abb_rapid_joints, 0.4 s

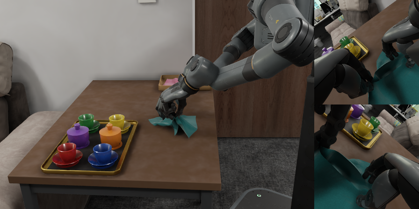R joints 48 -1 -88 82 12 -63 72, 391 269 17, -3 5 -100, 81 58 1, 38, tips 17 19 124, 26 73 124, 6 72 124, -13 41 62. L joints -61 63 0 140 -3 -37 78, 312 354 70, 8 -14 -99, -94 -34 -3, 0, tips 16 -37 124, 24 -51 125, 6 -54 122, -14 -43 56. Torso joints 659. Base. Camera -338 1290 584, 57 -73 -38, -80 -60 -4
T_ROB_R: MoveAbsJ [48.4,-1.0,-87.7,81.8,11.9,-62.8,72.4], vmax, fine, tool0;
T_ROB_R: g_MoveTo 37.7;
T_ROB_R: Set_thumb [16.6,18.7,123.6];
T_ROB_R: Set_index [25.9,73.2,124.4];
T_ROB_R: Set_middle [5.6,72.5,124.1];
T_ROB_R: Set_ring [-13.3,40.8,61.7];
T_ROB_L: MoveAbsJ [-61.2,62.9,0.4,140.0,-2.5,-37.0,78.3], vmax, fine, tool0;
T_ROB_L: g_MoveTo 0.0;
T_ROB_L: Set_thumb [16.3,-37.1,123.7];
T_ROB_L: Set_index [23.8,-51.1,125.0];
T_ROB_L: Set_middle [5.6,-54.0,122.3];
T_ROB_L: Set_ring [-13.5,-42.7,56.2];
Set_torso [659.4];
Set_base [0.0,0.0,0.0];

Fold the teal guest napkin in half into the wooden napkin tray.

T_ROB_R: MoveAbsJ [48.4,-1.0,-88.0,81.8,11.9,-63.4,72.2], vmax, fine, tool0;
T_ROB_R: g_MoveTo 0.0;
T_ROB_R: Set_thumb [19.1,44.6,116.9];
T_ROB_R: Set_index [24.7,60.0,122.2];
T_ROB_R: Set_middle [5.6,60.6,120.7];
T_ROB_R: Set_ring [-13.3,41.2,58.7];
T_ROB_L: MoveAbsJ [-61.2,62.9,0.5,140.1,-2.6,-37.0,78.3], vmax, fine, tool0;
T_ROB_L: Set_thumb [19.8,-62.2,113.2];
T_ROB_L: Set_index [22.7,-35.3,117.9];
T_ROB_L: Set_middle [5.6,-48.4,119.0];
T_ROB_L: Set_ring [-13.4,-42.3,56.3];
